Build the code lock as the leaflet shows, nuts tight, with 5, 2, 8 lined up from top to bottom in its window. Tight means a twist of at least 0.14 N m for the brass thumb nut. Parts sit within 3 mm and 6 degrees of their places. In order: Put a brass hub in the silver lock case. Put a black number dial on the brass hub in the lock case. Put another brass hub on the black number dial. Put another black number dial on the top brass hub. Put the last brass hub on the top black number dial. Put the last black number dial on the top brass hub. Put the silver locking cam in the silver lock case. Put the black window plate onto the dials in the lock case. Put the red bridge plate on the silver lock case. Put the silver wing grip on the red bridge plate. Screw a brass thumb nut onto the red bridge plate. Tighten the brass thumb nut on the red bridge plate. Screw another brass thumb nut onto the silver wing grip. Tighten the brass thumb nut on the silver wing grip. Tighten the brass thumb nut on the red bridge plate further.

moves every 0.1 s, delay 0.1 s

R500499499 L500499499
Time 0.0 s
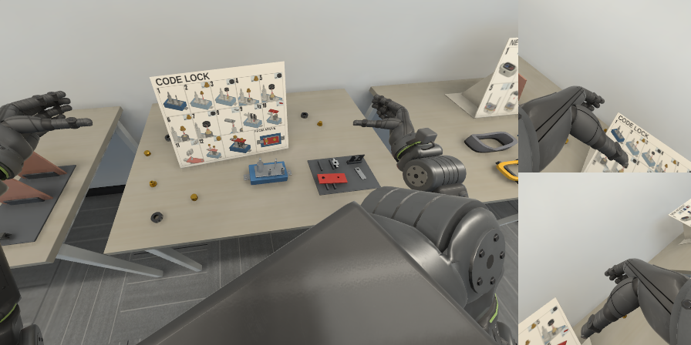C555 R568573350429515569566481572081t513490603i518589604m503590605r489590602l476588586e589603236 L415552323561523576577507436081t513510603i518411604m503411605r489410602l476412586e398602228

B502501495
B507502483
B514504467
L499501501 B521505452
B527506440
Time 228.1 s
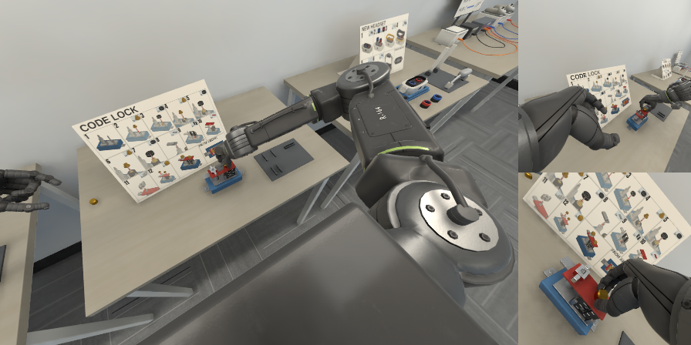C555 R470630352500600500436500577013t511526604i520550605m506553605r492534550l482533545e554556342 L395580295575564515520500402025t513486604i513434606m505464562r491466556l482467550e379539193

R502500500500518500500t506525490i498491496m499487494r500501498l500501498
R501499500500517500500t506528488i498489496m499485493
R502499500500516500500
R502499500500516500500t507527488m498485493r499501499l500501499
R502499500500515500500e488501501
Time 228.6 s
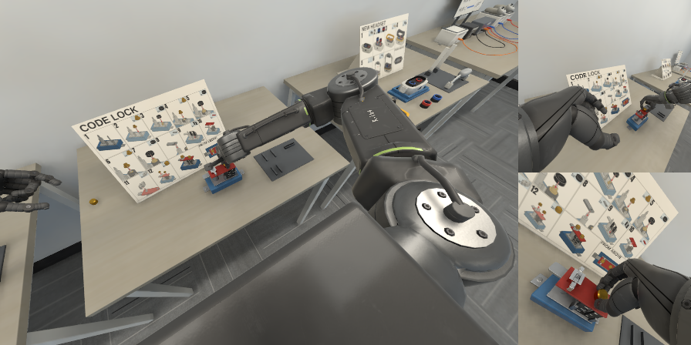C555 R470631352500600500457500590013t511526604i520550605m507553605r492534548l482534543e550559342 L395580295575564515520500402025t513486604i513434606m505464562r491466556l482467550e379539193

R502499500500515500500
R502499500500515500500e485492502
R502499500500515500500e482488502
R502499500501514500500e480485502
R502499500500514500500e479485501
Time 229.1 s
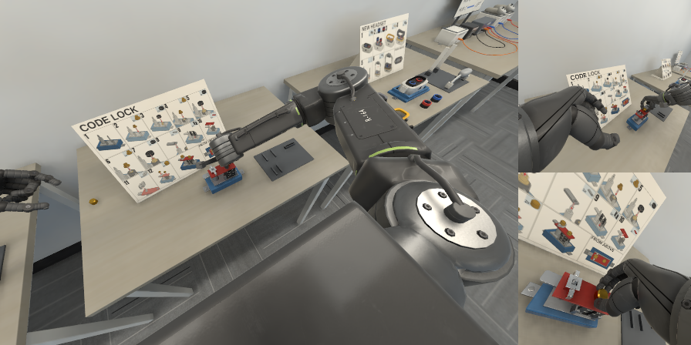C555 R470630352500600500477500597012t511527604i520550605m505553605r491535547l482535542e544556343 L395580295575564515520500402025t513486604i513434606m505464562r491466556l482467550e379539193

R502499500500514500500t508527488r500501500e478487500
R502499500500515500500e480485500
R502499500500515500500e478487499
R502499500500514500500e480488499
R502499500500514500500e481491499
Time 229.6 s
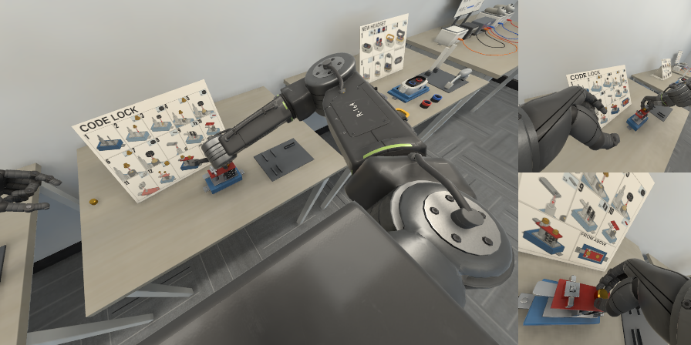C555 R470631352500600500496500600012t511527604i520550605m505553605r491536547l482535542e536551343 L395580295575564515520500402025t513486604i513434606m505464562r491466556l482467550e379539193

R502499500500511500500
hold
hold
Rt509527488m499484492
R502499500500501500500
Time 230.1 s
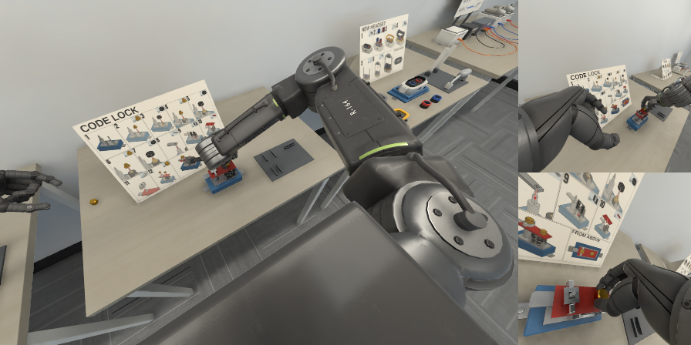C555 R470631352500600500508500600012t512527604i520550605m505553605r491536547l482535542e533550342 L395580295575564515520500402025t513486604i513434606m505464562r491466556l482467550e379539193

hold
Rt507521492i498492497m500488495
Rt502507498i499497499m500496499
Rt499500500i499500500m500501500
Rt500499500i500501500m500502500
Rt500499500i500502500m500502500
Rt501498500i500502500m500502500
Rt501495500i500506500m500505500r500499501l500499501
Rt501495500i499507500m500503500r500499504l501498502
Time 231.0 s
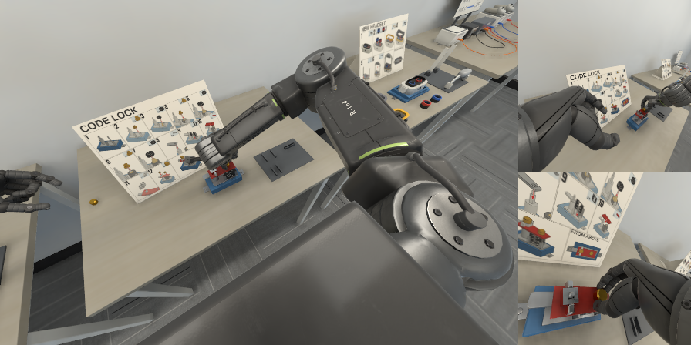C555 R470631352500600500508500600020t512522605i521554605m505557605r491536547l482535543e533550342 L395580295575564515520500402025t513486604i513434606m505464562r491466556l482467550e379539193

Rt501496500i500505500r500499503l500499504
Rt501499500r500499506l500499503
Rl500499505
Rt500501500r500499504
R501500499500499500500t500501500r500500502e497497499
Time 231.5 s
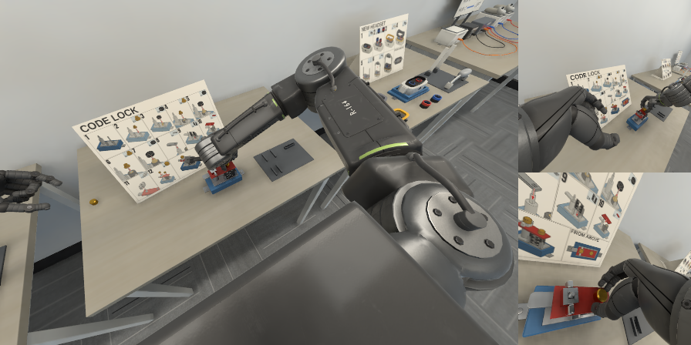C555 R470631352500600500508500600027t512519605i520559605m505559605r492534554l482532549e533550342 L395580295575564515520500402025t513486604i513434606m505464562r491466556l482467550e379539193

R501500499500495500500e499492500
R501500500500490500500e502491500
R502500500500482500500
R502500500500475500500
R502500499500469500500
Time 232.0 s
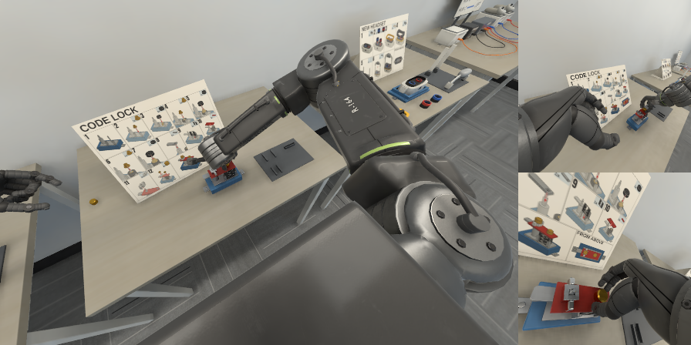C555 R470630352500600500492500600026t513520605i520559605m505559605r492534555l482532549e535546343 L395580295575564515520500402025t513486604i513434606m505464562r491466556l482467550e379539193

R502500499500467500500i499500500e530501502
R502500499500467500500e531508501
R502500499500469501500
R502499500500475501500
R501499500500482501500
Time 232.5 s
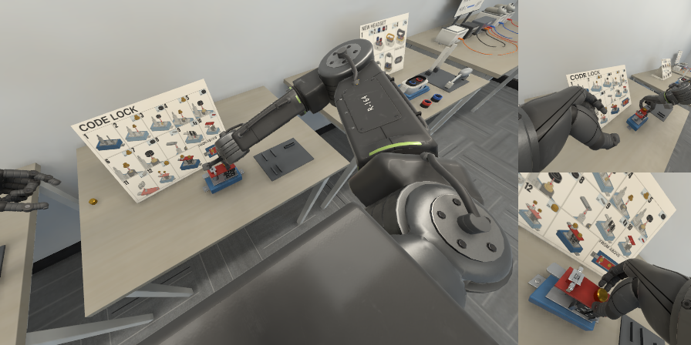C555 R470630352500600500450500587026t513520605i520559605m505559605r492534555l482532549e546547343 L395579295575564515520500402025t513486604i513434606m505464562r491466556l482467550e378539193

R501499500500489500500e510503500
hold
hold
R501500499500500501500
hold
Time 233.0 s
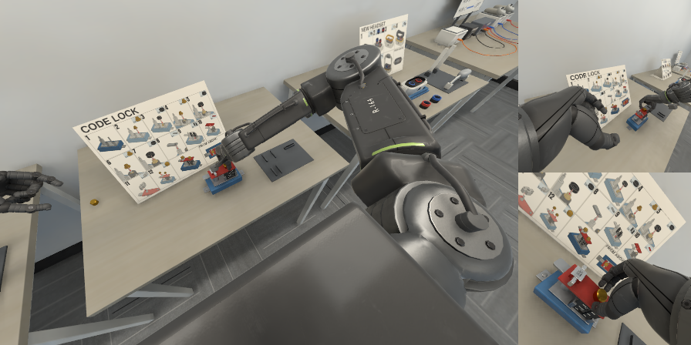C555 R470632352500600500442500581026t513520605i520559605m505559605r492534555l482532549e548549343 L395581295575564515520500402025t513486604i513434606m505464562r491466556l482467550e378539193

hold
hold
Rt500505500i500495500m500495500
hold
Rt500505500i500495500m500495500
Rt500505500i500495500m500494500
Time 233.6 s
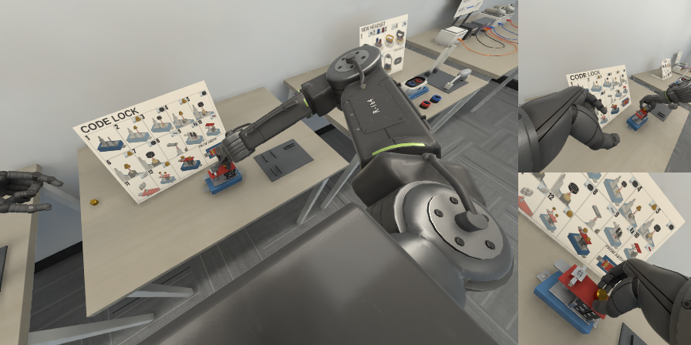C555 R470631352500600500442500582018t513524605i520554605m505555606r492534555l482532549e549550343 L395581295575564515520500402025t513486604i513434606m505464562r491466556l482467550e378539193

Rt500500499i500495500m500499500
Rt500502499i500498500m500498499
Rt501512496i499496498m500494497r500500499
Rt502522492i499492496m500489495r500500497l501501498
Rt502522493
Rt502520493i499492497
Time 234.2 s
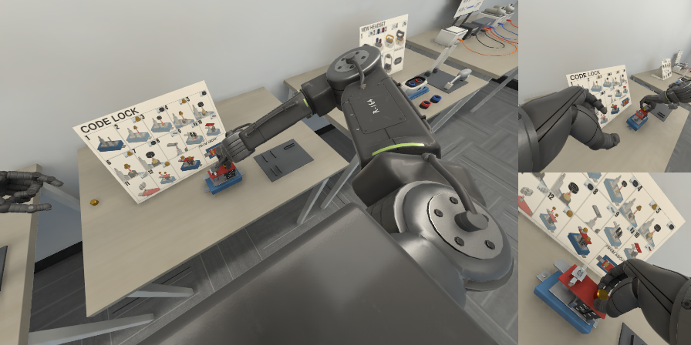C555 R470632352500600500442500582014t513526604i520551605m505553605r492534553l482533548e549550343 L395581295575564515520500402025t513486604i513434606m505464562r491466556l482467550e378539193

Rr500500498l500500498
Rr500500498
Rr500500498l500500498
hold
Rr500500498l500501498
hold
R501499500500501500500
R501499500500506500500r500501498l500501499
R501499500500511500500
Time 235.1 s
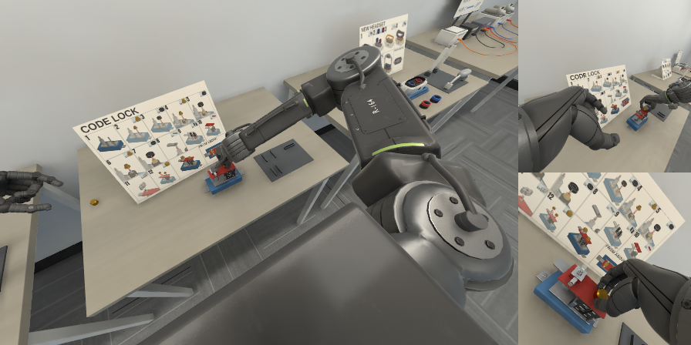C555 R470632352500600500444500583014t513526604i520551605m505553605r492534549l482534544e548550343 L395581295575564515520500402025t513486604i513434606m505464562r491466556l482467550e378539193

R500499500500515500500
R500499500500516500500
R501499500500516500500t504521492i498492497m499489495r500501499l500500499
R501499500500515500500t505524491i498491497m499488495
R501499500500514500500t506526489i498490496m499486494
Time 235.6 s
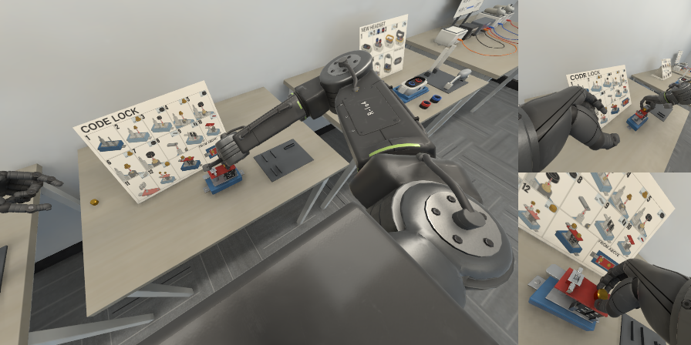C555 R470632352500600500462500593013t510526604i520551604m505553605r492535547l481535543e545552343 L395581295575564515520500402025t513486604i513434606m505464562r491466556l482467550e379539193

R501499500500514500500t507527488i498489496e487501500
R502499500501515500500m500486493
R502499501501515500500t509527488
R502499501500515500500
R502499500500514500500e487497500
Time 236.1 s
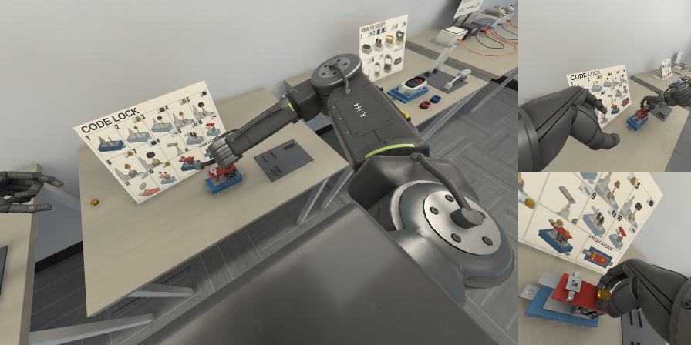C555 R470632352500600500481500598013t508526604i521550604m506553605r492536547l481535542e541553343 L395581295575564515520500402025t513486604i513434606m505464562r491466556l482467550e379540193

R502499500500514500500t511528488e481492499
R501499500500514500500e478488499
R501499500500515500500t513527488i497489496m498485493e478486498 Le500498501
R501499500500514500500e477486497
R502499500500512500500t514528488
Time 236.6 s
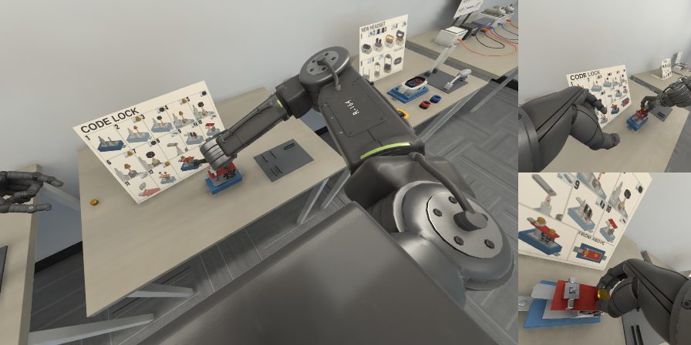C555 R469631352500600500500500600013t509526604i520550605m504553605r492536547l481535542e533548342 L395581295575564515520500402025t513486604i513434606m505464562r491466556l482467550e379539193

R502499500500509499500e487491498
R503499500
Rt505526488
hold
Rt493512494i498490496m501486494
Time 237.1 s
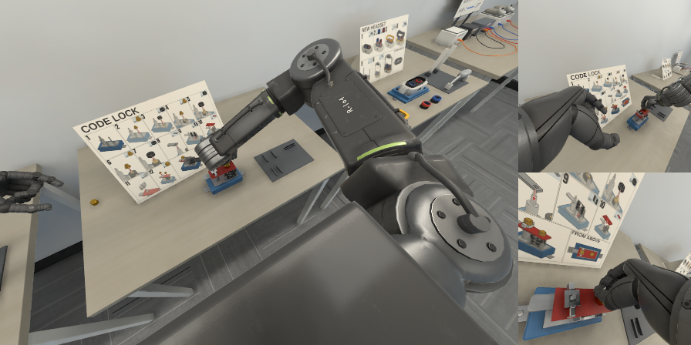C555 R470632352500600500508500600000t523544598i519547604m504550604r492536547l481535542e530546341 L395581295575564515520500402025t513486604i513434606m505464562r491466556l482467550e379539192

Rt493508496
Rt493509496
Rt494506497i499492497m499489495r500500501l500500501
Rt492494502i500500499m499497497r500500503l501498502
Rt492480506i501508501m500506500r500498507l501499504
Rt491475506i501510501m500509500r500499505l501498506
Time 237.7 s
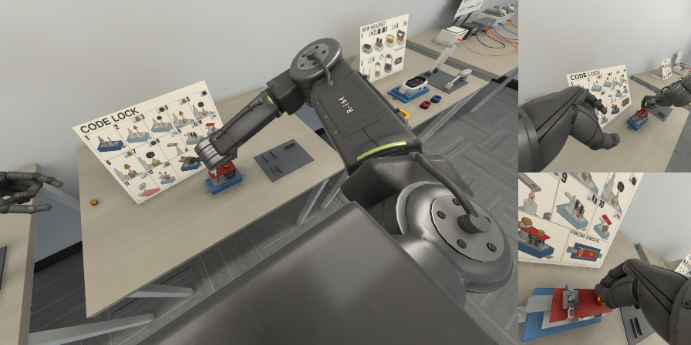C555 R470632352500600501509499600000t524544598i519549604m505550605r492535549l482534544e530546341 L395581294575564515520500402025t513486604i513434606m505464562r491466556l482467550e379539192

Rt489471507m500509501r500499502
Rt487467507m500505501r500500502
Rt485464506
Rt483461505l500500501
Rt481457504m500499500r500500502
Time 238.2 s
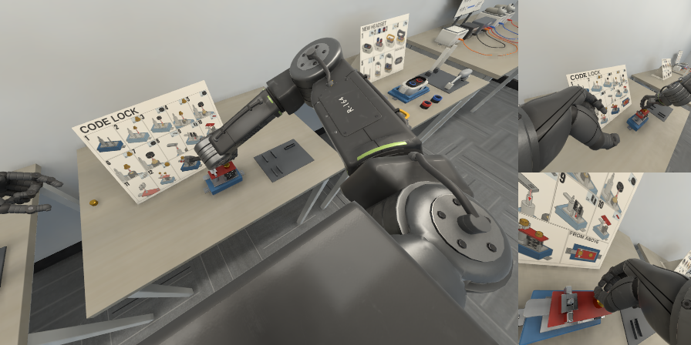C555 R470631352500600501509499600007t523539599i520558605m506559606r492534554l482532549e530546340 L395581294575564515520500402025t513486604i513434606m505464562r491466556l482467550e379539191

Rt480456503
Rt479457502
Rt480468498
R502501500500497501500t502509501
R500501502500493500500t509521503
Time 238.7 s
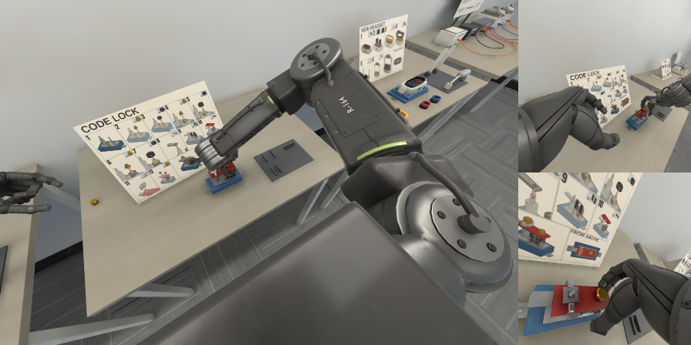C555 R470631352500600501509499600050t501495602i520558605m506558605r492534556l482532550e530546343 L395581295575564515519500402025t513486604i513434606m505464562r491466556l482467550e378539194

R500501502500486500500t511522502e508495501
R501499500500478500500t506513500
R502499498500471500500
R503499498500467500500t502507499i500496500m500496499r500500499e531504503
R502499499499466501500t501503500i500501500m500501500r499500500e538511503
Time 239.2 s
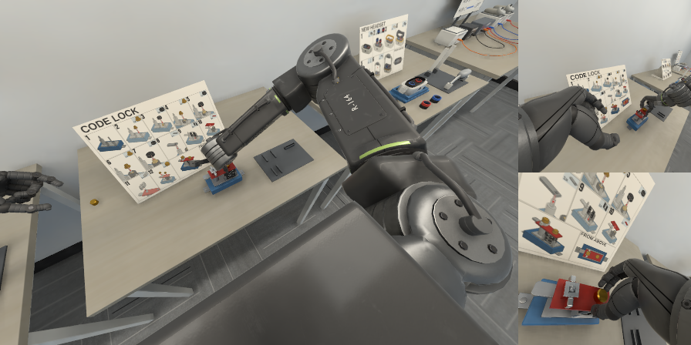C555 R470632352501600501483499599027t512518605i520558605m506558605r492534556l482532550e536545343 L395581295575564515519500402025t513486604i513434606m505464562r491466556l482467550e379539193

R502500500499468501500i500501500e540518501 Le499501503
R502500501500472501500t500499500e533516500
R502500500501479501500
R501499500501486501500r501500500
hold
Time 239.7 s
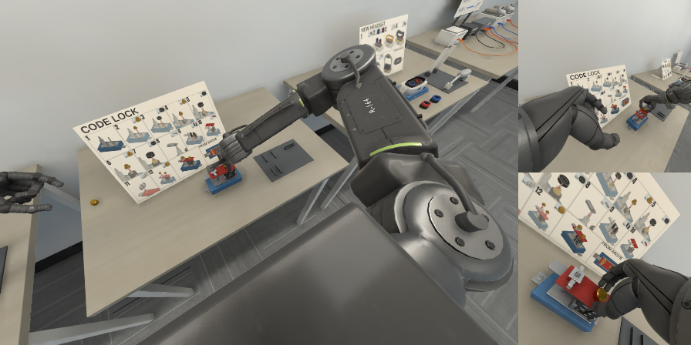C555 R470631352500600501446500584026t513520604i520559605m506559605r491534555l482532550e548549343 L395581295575564515520500402025t513486604i513434606m505464562r491466556l482467550e378540193

hold
R501500500500499500500
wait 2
Rt500503500i500497500m500497500
Rt500505500i500495500m500495500
Ri500495500m500495500
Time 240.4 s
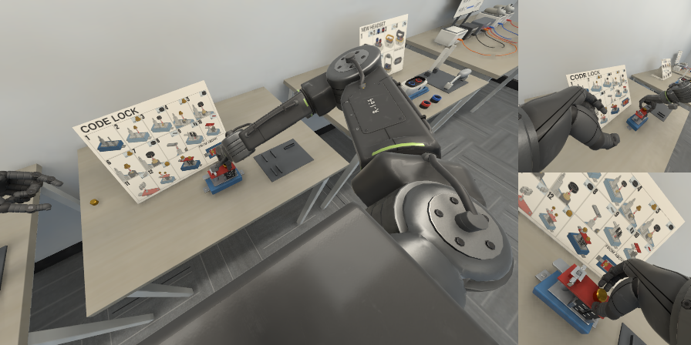C555 R470631352500600501442499582024t513521604i520557605m506558605r492534555l482532550e549549343 L395581295575564515520500402025t513486604i513434606m505464562r491466556l482467550e378540193

Rt500505500i500495500m500495500
Rt500504500i500495500m500494500
Rt500499500i500495500m500499500
Rt500507498i499497499m499497498
R502500499t502518494i499493497m499492496r500500498l500501498
Rt503528489i498489495m499487494l501500498
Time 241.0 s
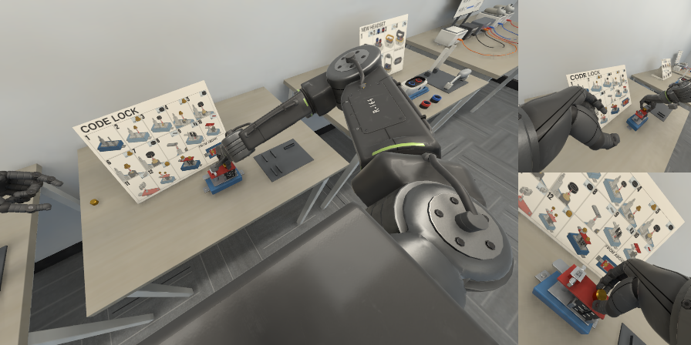C555 R470631352500600501442499582016t513524605i520551606m505553605r492534555l482532550e549549343 L395581295575564515520500402025t513486604i513434606m505464562r491466556l482467550e378540193

Rt503528488i498488495m500487494r500500497
Ri497487495m500486494l501500498
Rr499500498
Rr499500498l500500498
Rr500500498l500500498
hold
Rr500500498l500500498
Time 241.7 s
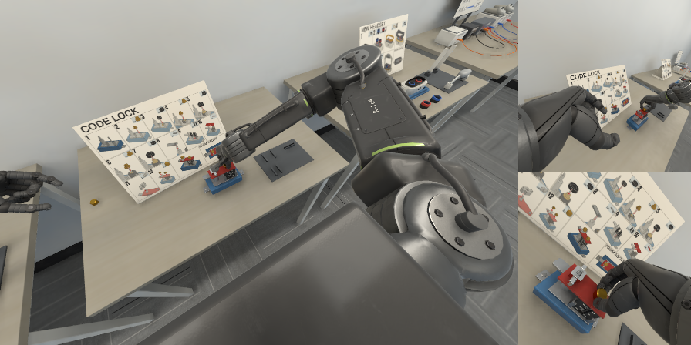C555 R470632352500600501442499582013t513526604i520551605m506552605r492534550l482533545e549549343 L395581295575564515520500402025t513486604i513434606m505464562r491466556l482467550e378540193

hold
R501499500500503500500
R501499500499508500500r500501498l500501499
R501499500499513500500
R501499500500516500500
R501499500500516500500
R501499500500516500500
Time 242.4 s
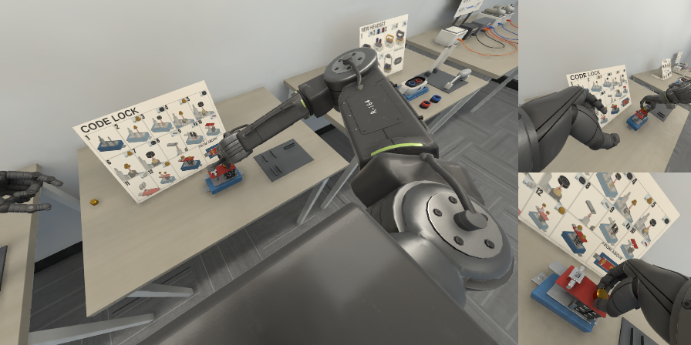C555 R470632352500600500454500589013t511526604i520551605m506552605r492535548l482534543e546551343 L395581295575564515520500402025t513486604i513434606m505464562r491466556l482467550e379540193

R502499500500515500500
R502499500500515500500
R502499500500514500500
R502499500500514500500t508527488m498485493r500501499l500501499e489502500
R503499500500514500500
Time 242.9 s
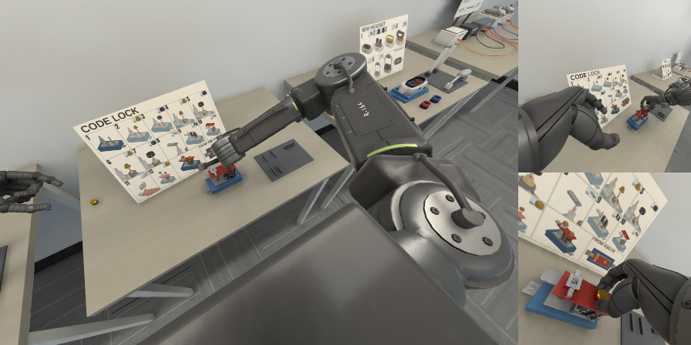C555 R470632352500600501473499596013t508526604i520550605m507553605r492535548l482534543e543553343 L395581295575564515520500402025t513486604i513434606m505464562r491466556l482467550e379540193

R503499500500515500500t510527488e487497500
R503499500500515500500e482495499
R502499499500515500500t511527488m499487493r499501500e479489500
R501499499500515500500e477487498
R501499499499514500500e479485498
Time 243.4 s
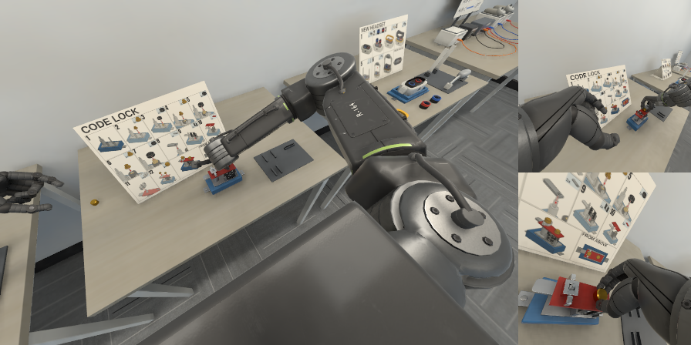C555 R470632352500600501493499600012t508527604i520551605m505552605r492536547l482535542e536551342 L395581295575564515520500402025t513486604i513434606m505464562r491466556l482467550e379540193

R501499500499513500500t513527489i498487495e479488497
R502499500500510500500
R502499500500507499500t515527488e488493498
hold
hold
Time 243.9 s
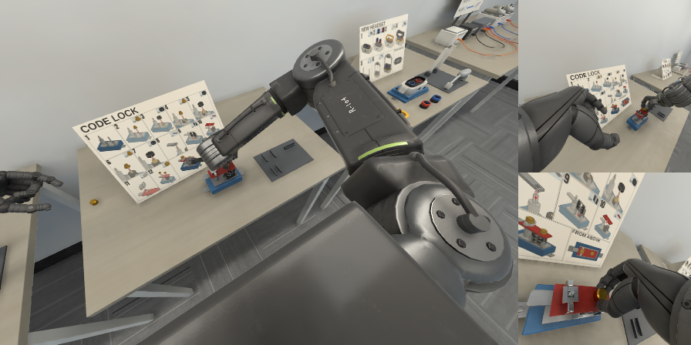C555 R470632352500600500507500600012t507527604i521550605m505552605r491536547l482535542e530546342 L395581295575564515520500402025t513486604i513434606m505464562r491466556l482467550e379540193

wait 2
Rt512521492i497489496m500491496
Rt504507498i499496499m500497499
Rt500499500i500501500m500501500
Rt500499500i500501500m500501500
Rt501499500i500502500m500502500
Rt501498500i500503500m500502500
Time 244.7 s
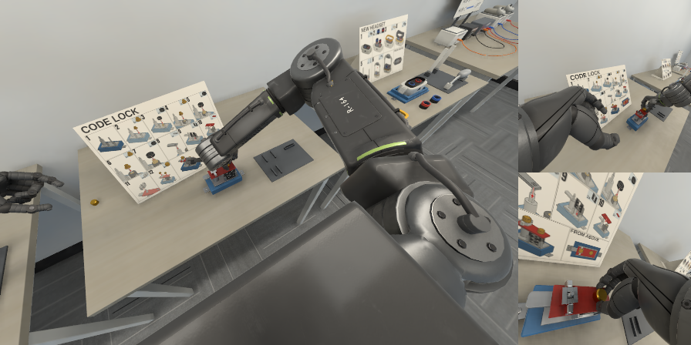C555 R470632352501600500508500600017t507524604i521552605m504554605r491536547l482535542e530546342 L395581295575564515520500402025t513486604i513434606m505464562r491466556l482467550e378540193

Rt502495500i500506500m500506500r500499501l500500501
Rt504492500i500508500m500508500r500500503l500499503
Rt504495500i499506500m501506500r500498505l501498505
Rm501502500r500499503l500499503
Rt502500500m501500500r501498503
Rr501499503l500500501
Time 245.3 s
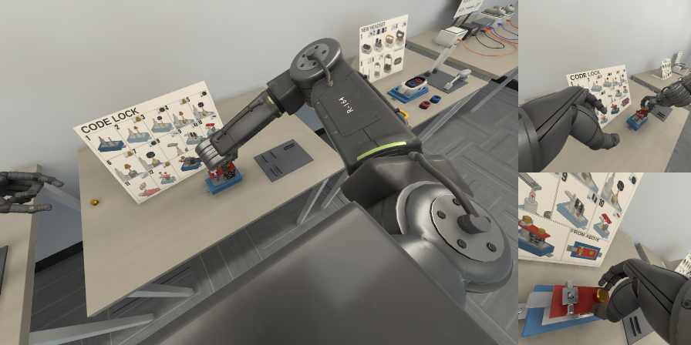C555 R470632352501600500508500600031t511517604i520560605m505561605r491534551l482533547e530546342 L395581295575564515520500402025t513486604i513434606m505464562r491466556l482467550e379540193

hold
Rr500500503l501499503
hold
hold
R501499499500496501500
R501499499500491501500t501507499i500496499m500497499r500500499l500501500
